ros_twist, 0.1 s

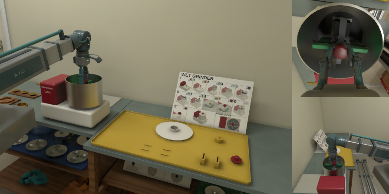R 235 559 238, 0 0 -100, -6 -100 0, 38. Base. Camera 722 -640 654, -11 92 -37, 99 14 5

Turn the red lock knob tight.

twist: {linear: {x: 0.002, y: -0.006, z: -0.003}, angular: {x: 0.00, y: 0.00, z: -2.04}}
gripper: {position: 0.028}
cmd_vel: {linear: {x: 0.000, y: 0.000}, angular: {z: 0.00}}
